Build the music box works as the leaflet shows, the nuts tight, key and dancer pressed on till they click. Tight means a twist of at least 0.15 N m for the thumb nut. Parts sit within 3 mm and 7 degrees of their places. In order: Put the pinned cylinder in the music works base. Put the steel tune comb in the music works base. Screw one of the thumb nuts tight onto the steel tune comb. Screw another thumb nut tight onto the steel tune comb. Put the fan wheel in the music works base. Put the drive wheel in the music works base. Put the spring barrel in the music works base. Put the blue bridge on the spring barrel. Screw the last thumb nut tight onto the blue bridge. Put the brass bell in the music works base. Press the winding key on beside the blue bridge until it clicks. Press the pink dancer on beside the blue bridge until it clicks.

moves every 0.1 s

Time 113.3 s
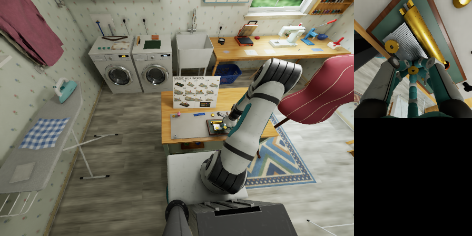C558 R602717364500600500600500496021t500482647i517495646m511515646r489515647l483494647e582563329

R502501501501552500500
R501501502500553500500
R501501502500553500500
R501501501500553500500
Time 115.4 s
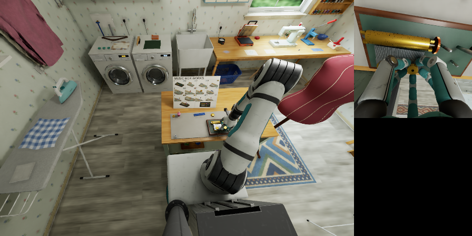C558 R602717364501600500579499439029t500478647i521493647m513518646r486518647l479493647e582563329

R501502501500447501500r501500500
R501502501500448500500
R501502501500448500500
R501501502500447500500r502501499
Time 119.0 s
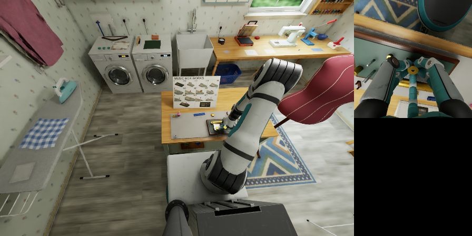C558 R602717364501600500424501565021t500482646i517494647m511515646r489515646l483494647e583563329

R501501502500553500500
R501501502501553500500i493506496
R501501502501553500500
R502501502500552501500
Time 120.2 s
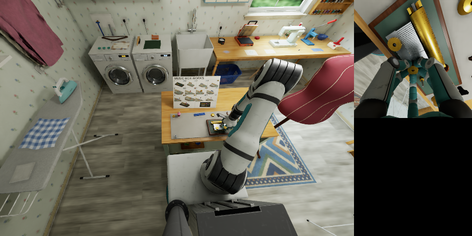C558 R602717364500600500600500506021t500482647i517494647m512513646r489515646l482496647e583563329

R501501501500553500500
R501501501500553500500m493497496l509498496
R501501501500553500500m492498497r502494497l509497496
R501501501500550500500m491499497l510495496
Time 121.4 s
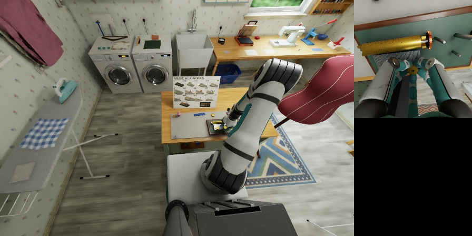C558 R602717364500600500552500415021t500483646i517495647m510516646r489515646l484492647e583563329

R501502501500515500500t500512493i484508490m488487490r508484490l517509489
R501501500500530500500i483508490m488486490r509483490l517509489
R501501500500536500500m488486490r508483490
R501501500500538501500i484510490r506482490
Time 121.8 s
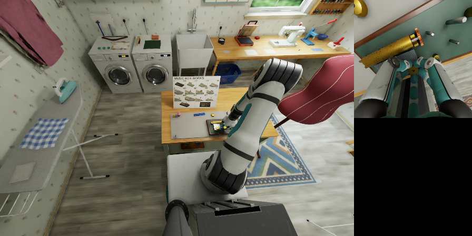C558 R602717364501600500519500402020t500483646i515493646m511514646r492517646l483496646e583563328

R501501500500538501500i485512490m485488490r503481491l518504490
R501501501500535500500m484490490r502479490l520501489
R500501501499522500500i487513491m482493491l521497490
R500501501499509500500l521495489
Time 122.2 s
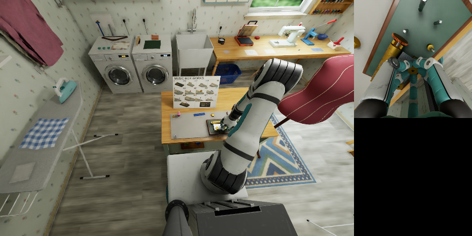C558 R602717364500600500473500404019t500484646i514493646m514511645r490516646l482499646e583563329

Ri487514490m480494490l521494489
hold
Rt500508496i489507494m487493493r506487493l515500493
Rt500503499i496504498m495498498r502495498l506499498
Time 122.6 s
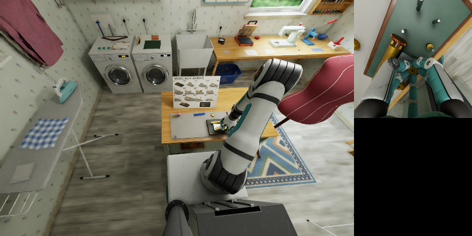C558 R602717364500600500472500404019t500483646i515492647m514511646r490515646l482498646e582563329

Rt500499500i500499500m501500500r500501500l500501500
Ri501500500m500501500l499500500
Rm500501500r499500500
R501502501t500499499i501501499m499501499r499500499l499499499
Rt500497499i503500499m500503499r497502499l497498499
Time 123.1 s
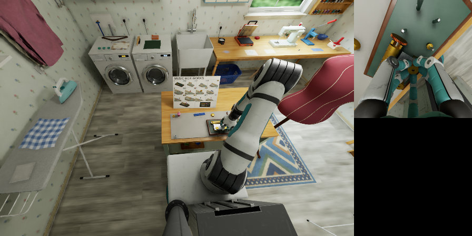C558 R602717364500600500471500404024t500481646i517491647m516512646r489517646l480499646e583563329

R501502501500498500500t500500499i500501499m499501499r499500499l500499499
R501501501500482500500t500499500i502501499m500503500r499502500l498499500
R501501501500462500500i501500500m500501500r500500501
R501502501500451500500
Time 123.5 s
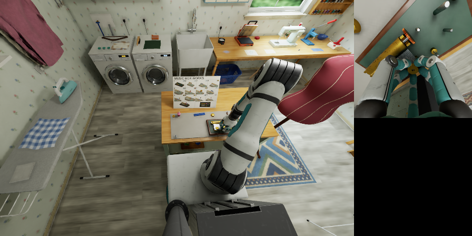C558 R602717364501600500509500400026t500480646i519492646m515514645r488518646l478497646e583563329

R501502502500448500500
R502501502500447501500
R502501501500447501500t500499501i502501501m499502501l500498501
R501502501500447500500m499503501l500497501
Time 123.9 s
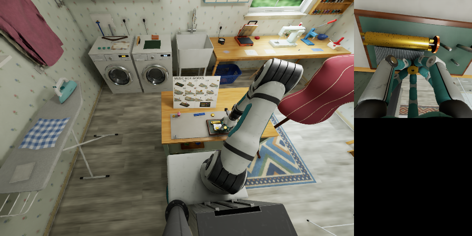C558 R602717364500600500577500436027t500479646i520492646m515515646r488518646l478496646e583563328

R501502501500447500500t500498500i502501500m498503501r499500500
R501501501499448500500t500499500l501498500
R502501501499448500500i501501500
R501502502500447500500m500501500
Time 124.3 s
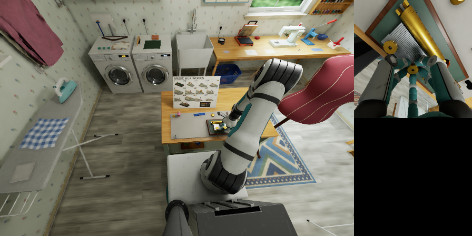C558 R602717364500600500599500510028t500478646i521493646m513517646r487518646l478494647e583563329

R501502501500447500500l500499500
R501501501500448500500
R501501501500448500500
R501502501500447500500
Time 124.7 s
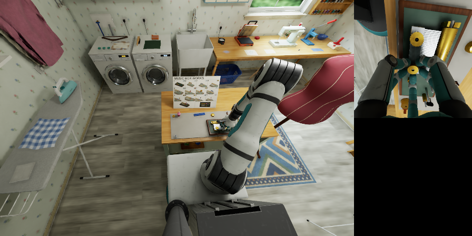C558 R602717364500600500563500578029t500478646i521493647m514518646r487518646l478493647e583563329

R501502501499447500500
R501501502499448500500
R501501502500448500500
R501502501500447500500
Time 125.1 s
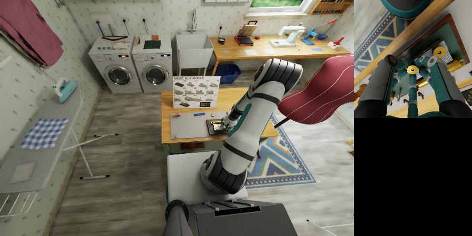C558 R602717364500600500489500599029t500478646i521493647m514518646r487518646l478493647e583563329

R502502501499447500500
R502501501499447500500
R501501501500448500500
R501502501500448500500
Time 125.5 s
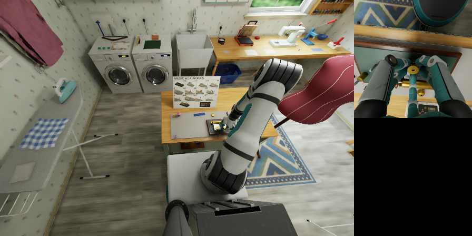C558 R602717364500600500422500562029t500478646i521493647m514518646r487518646l478493647e583563329

R501502501500447500500
R501502501500447500500
R501501501499448500500
R501501502499448500500
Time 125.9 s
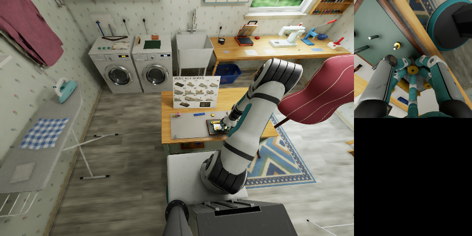C558 R602717364500600500401500488029t500478646i521493647m514518646r487518646l478493647e583563329

R501501502500447500500t500503500i496501500m498498500r502498500l504501500
R501502501500447500500t500504500i495502500m497497500r503497500l505502500
R501502501500458500500t500504500i495502500m497497500r503496500l505502500
R501502501500478500500t500504500i494502499m497496500r503496500l506502499
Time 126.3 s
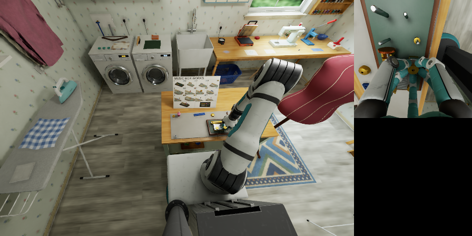C558 R602717364500600500430501429023t500481646i519495647m511516647r489516647l482494647e583563329

Ri499499499m500499500r499500500l501500499
Rt500502499i493500497m498496498r503496498l506502497
Rt500505496i489502494m495492495r506492494l510504494
Rt500508495i486503492m493489493r509489492l513506492
R501501501500502501500t500507496i487503493m494491494r508491494l512505493
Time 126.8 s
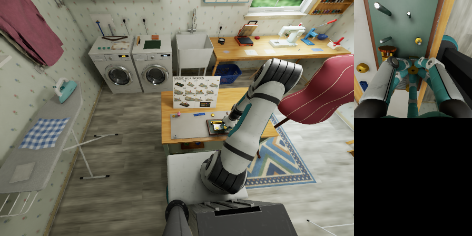C558 R602717364500600500431501428020t500482646i517495647m510515646r489514646l483494646e583563329

R501501501500520501500t500506497i489503494m496492495r506493495l510505494
R501501501500540500500t500505498i490502496m496494497r505494497l508505496
R501501501499550500500t500504498i491503496r504493496l508503496
R501501501499552500500i493505496m493497497r502492497l508499497
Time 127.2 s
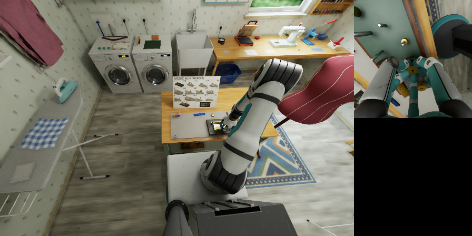C558 R602717364500600500402500478020t500482646i515491646m514512646r492516646l482499646e583563329

R501501502500553500500i495508496m492499497r500492496l510495496
R501501502500553500500i496510497m492500497r499491497l510492497
R501501501500553500500m492499497r498491497
R501501501500553500500
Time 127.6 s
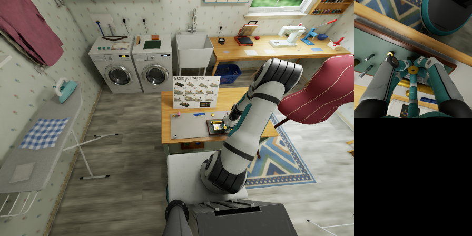C558 R602717364500600500416500554021t500482646i517495647m511515646r489515646l483493647e583563329

R501502501500553500500m495497497l508500496
R501502502500553500500t500502499i496504497m497498498r501496498l505502497
R501502502500553500500r501495498l504504497
R501501501500553500500t500503499i494502497r503496498l506502498
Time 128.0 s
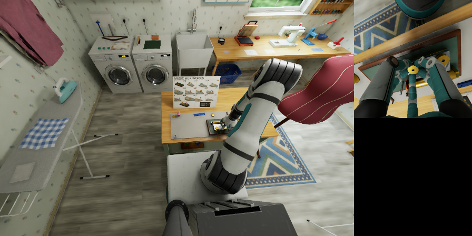C558 R602717364501600500479500598021t500481646i518495647m510515646r489514646l482495646e582563329

R501501501500553500500i494504497m497498499r502497498l506499498
R501502501500553501500
R501502501500553501500i495504498
R501502501500553500500l507498497
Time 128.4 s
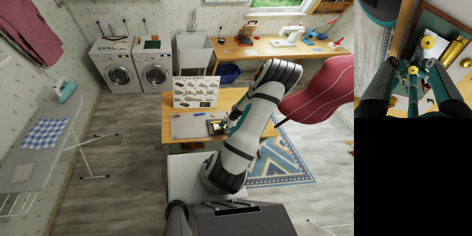C558 R602717364500600500555500584022t500482646i517495647m511515646r489515646l483494647e583563329

R501501502500553500500
R502501502500553500500
R502502501500553500500i496504497r500494498l506502497
R501502501500553500500
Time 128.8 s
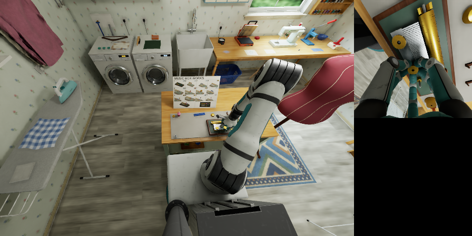C558 R602717364500600500598500520021t500482646i517494647m511515646r489515646l483493647e583563329

R502502501500553500500i495505497m496496498r501494498l507503497
R502501501500553500500i495504497m497497498r501495498l506501497
R501501502500552500500
R501502502500552500500m497498498r502497498l507497497
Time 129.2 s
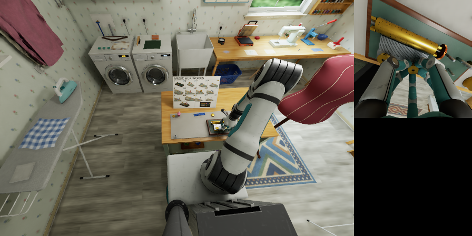C558 R602717364500600500583500445021t500482646i518496647m512515646r488514646l482495647e583563329

R501502502500552500500i495503497
R501501501500538500500
R501501501500516500500
Rm496498499r501494498l506501497
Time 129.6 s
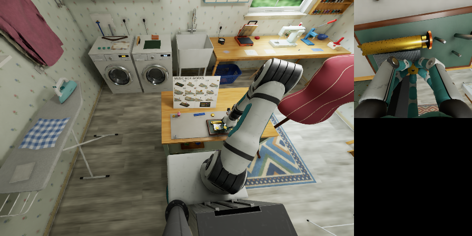C558 R602717364500600500552500415022t500482646i517496646m511515646r489515646l483493647e583563329

Rt500504498i495503498m495498498r502494498l507502497
Ri493503497m494497497r503493497l508502496
Rt500508495i488505493m491492494r507490494l513504493
R501502501500501500500t500512493i482506489m488487490r510485490l519505489
R501502501500512500500
R501501501500526500500i483506490m488488491r510485490
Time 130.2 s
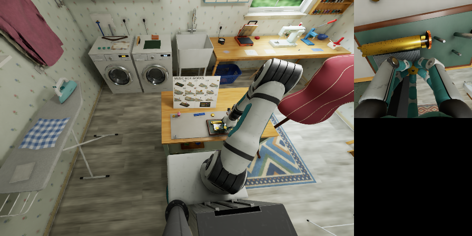C558 R602717364500600500547500412020t500483645i516495646m511514646r489514646l483495646e583563329

R501501501500535500500
R501501501500537500500i484509490m486490491l519502489
R501501501500538500500i485512490m484491491r506483491l520499489
R502501501500537500500i486514490r503482491
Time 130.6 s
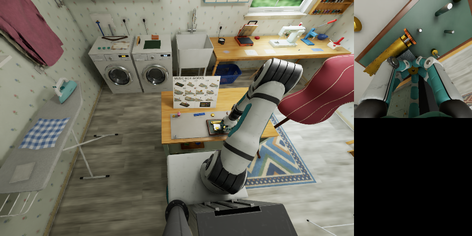C558 R602717364500600500495500400019t500483645i514490646m512513645r495517646l483497646e583563328

R501501501500527500500i488516491r501480491l520498490
Ri488515490m485492491r499479490l521497489
Ri488514491m484493492r498478490l522495489
hold
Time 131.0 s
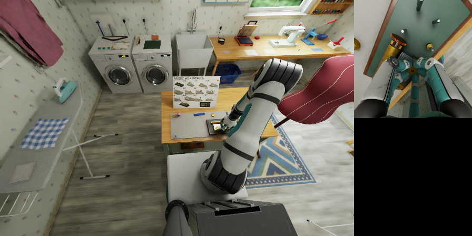C558 R602717364501600500472501404019t500483645i515494646m512512645r495517645l482498646e582563329

R501502501500500500500m484494492r497477490l523494489
hold
Ri488514491m483495492l523494488
hold
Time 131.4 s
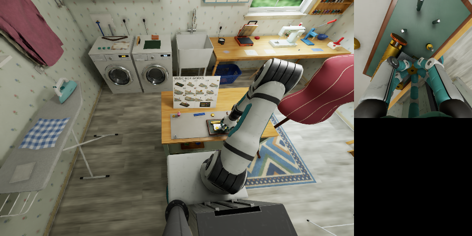C558 R602717364501600501473501404018t500483645i516496646m511512645r494516646l482496647e583563329

hold
R501501503t500507497i493500497m496495497r502491496l511500495
R501501503499501500500t500501499i499493501m505497500r505504500l499501500
Rt500501499i501491502m507497501r504505501l498501501
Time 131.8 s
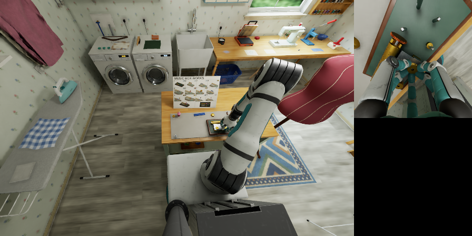C558 R602717364500600500472500404019t500480646i517506645m505516645r488512646l482495647e583563329

R502502503500501500500t500501499i501492501m506498500r504505500l498500500
Rt500500499i500494500m503499500r502503500
Rm503499500r502503500l498499500
Rt500497500i502495500m504500499r500504499l496498500
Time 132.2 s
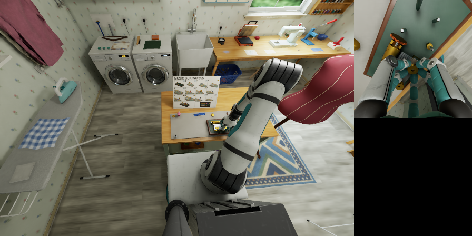C558 R602717364500600500471500404023t500480645i519498646m511516646r491518646l480495647e583563329

R501500502r500504499
R501496502t500498500i502496499m503501499r499502499
R501492501t500501500i501499500m500501500r499501500l499500500
R501491500t500501500i501500500m500501501r498500501l499500500
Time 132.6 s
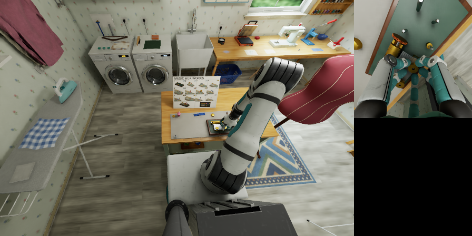C558 R602715364501600500471500404028t500478645i521494646m515516645r491521645l477494647e582562328

R501493501t500499501i502500501m499502501r497499501l500499500
R501497502t500498501i501499501m500502501r496499501
Rm500502501
Ri501499500
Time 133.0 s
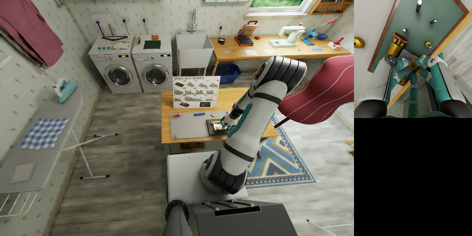C558 R602713364501600500471500404030t500477646i522493647m514518646r487519646l477493647e581560327

hold
Rt500498501i502499500m500502501r499501501l499499500
Rt500488504i513496504m506510504r493509504l487495504
Rt500466506i537488506m519528506r480527506l463488506
Rt500450503i572476493m531544502r468543502l428477493
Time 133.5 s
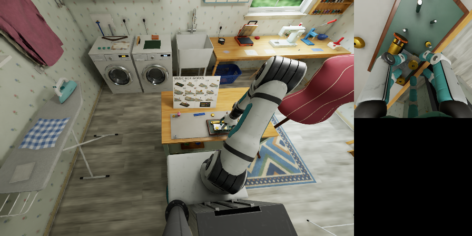C558 R602713364501600500471500404069t500456652i543486652m525534652r476534652l456486653e581560327

Rt500449497i576475481m532545496r467544496l425476480
Rt500463494m523531494r477531494l445482478
R502501501t500481495i528491483r488516495
Ri511497491l489496491
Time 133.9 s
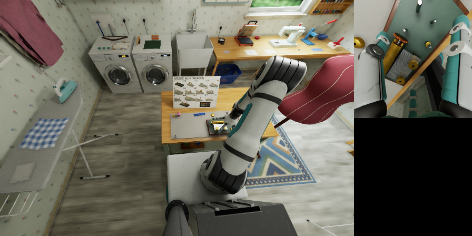C558 R602713364501600500471500404158t500411647i609464633m552571647r448571647l390464632e581560326

hold
hold
R495499501500497501500t500508500m499498500r502498500
R488497500500494501500t500512500m496495500r504495500
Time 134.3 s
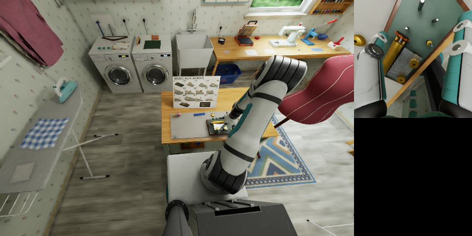C558 R600712364500600500474500403158t500414647i613464630m552571647r449571647l391464633e581559326

R480496498500491500500t500512500m495493500r505492500
R473497497500487500500t500509499m494492499r506491499
R470498497500486500500t500506500m494492499r506491500
R470499497499486500500t500504500m494492499r506491500
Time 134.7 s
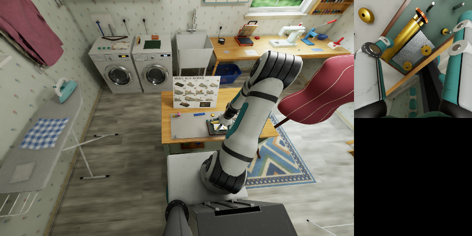C558 R588710362500600500493500400133t500426647i613464630m544561647r456560647l391464633e574556326

R470499497500485500500t500504500m494492500r506491500
R469500497500484501500t500505500m494492500r507491500
R470501496500485501500t500506500m493491500r507491500
R470501497500485500500t500507500m493491500r507491500
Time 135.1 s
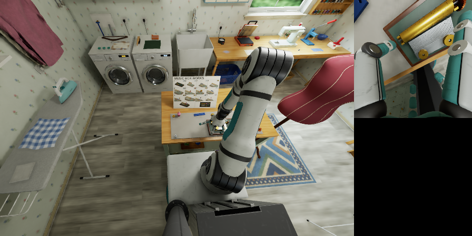C558 R575709360500600500516500401112t500432647i613464630m537551647r464550647l391464633e567553326

R470501497499484500500t500508500m493490500r507491500
R470501497499484501500t500508500m493490500r507491500
R470501497500484501500t500508500m493490500r507490500
R470501497500483501500t500508500m493490500r507490500
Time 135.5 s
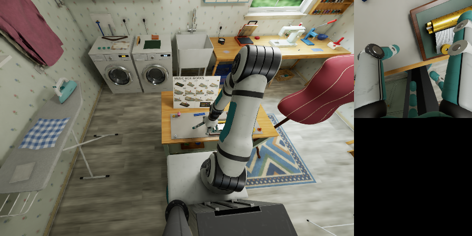C558 R561709358501600500540500408088t500442647i613464630m529540647r472539647l391464633e558551327

R470502497500483501500t500508500m493490500r507490500
R470502497500483501500t500509500m493490500r507490500
R470502497500483500500t500510500m493490500r507490500
R470502497500483500500t500511500m493490500r507490500
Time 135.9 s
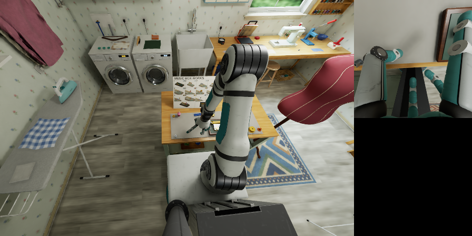C558 R547710357501600500562500422062t500453647i613464630m521529647r480528647l391464633e550551327

R470503497500483501500t500511500m493490500r507490500
R470503497500483501500t500512500m494491500r504495500
R470503497500483501500t500512500m496495500r504495500
R470503497499483501500t500512500m497497500
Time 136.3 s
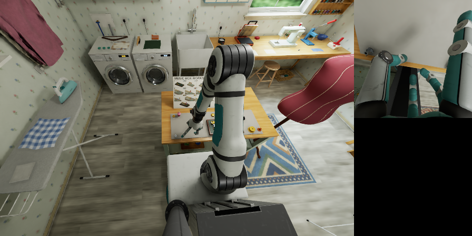C558 R534710355500600500580500441039t500468647i613464630m515520647r485520647l391464633e541551327

R470503497499482500500t500511500
R470504497500482500500t500503498m497497498r503496498
R470504496500483501500t500501500m500499500r500499500
R470504497500483501500t500501500r500500499
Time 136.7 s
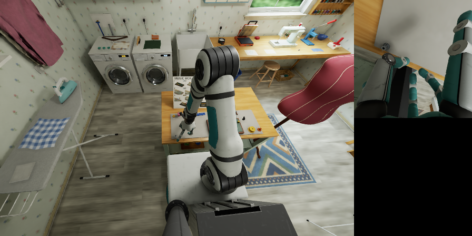C558 R520711353501600500593499464031t500474646i613464630m513518646r487518646l391464633e531552326

R470505497500483501500t500506498i499500501m498497498r502497498l497499497
R470506497500483501500t500511496i496501503m495493496r505493496l500501500
R471507497500484501500t500501500i500500499m500501500r499501500l496499496
R472508497499484500500r498503502l496499496
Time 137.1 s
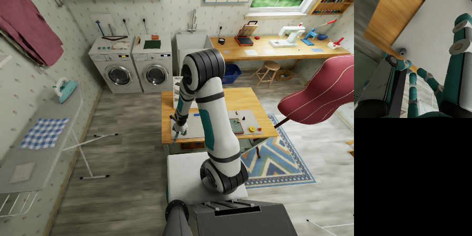C558 R507714351500600500599500489022t500480645i610464631m511515645r489515645l392465634e522554325

R477509498499487500500i503499497l493498494
R483510499500490501500m502502501l494498494
R491509500500494501500l496499496
R496507501l497499497
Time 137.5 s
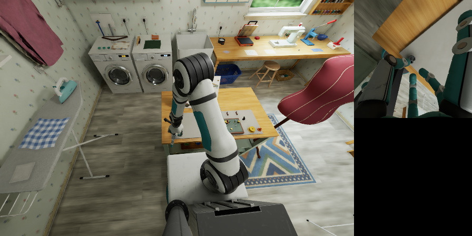C558 R500717350501600500600499502029t500477646i613463629m513518646r487518647l390464632e516557326

R499505501
hold
hold
hold
hold
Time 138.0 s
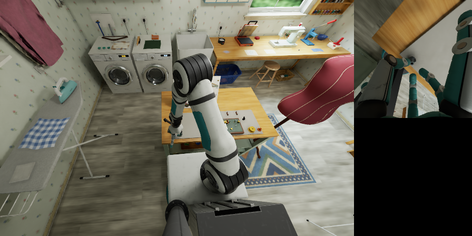C558 R499718350500600500600500502030t500477646i613463629m513518646r487518647l389464631e515558326

R502507500500495500500
R502513499500492500500
R501516499500494500500
R501516500500497501500t500501500m499499500r501499500l499499498
